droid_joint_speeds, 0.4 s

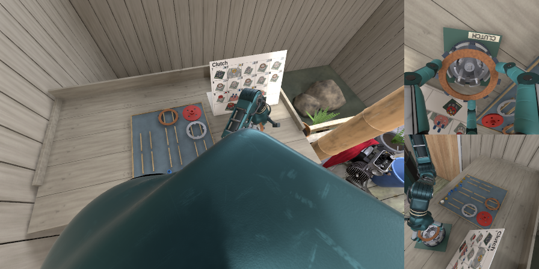R joints 81 31 86 -28 -87 -139, 110 -504 115, 0 0 -100, 62 79 0, 108, tips 0 -70 152, 51 29 152, -51 29 152. Torso joints 721. Base. Head -53 63. Camera 68 -51 776, 28 -36 -89, -79 -61 0

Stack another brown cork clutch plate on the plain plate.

[0.00, -0.01, -0.02, 0.00, 0.03, 0.01, 0.37, 0.000, 0.000, 0.000, 0.000, 0.000, 0.000, 0.000, 0.000, 0.000, 0.000, 0.000, 0.000, 0.000, 0.00, 0.00]
